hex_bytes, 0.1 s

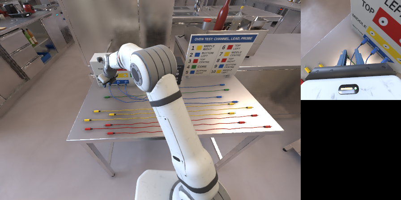R -282 494 623, -41 86 30, 59 0 81, 24. Base. Head 3 46. Camera 591, 0 72 70, 100 0 0

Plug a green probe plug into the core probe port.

7D17D180C87B802731C71800800800800800
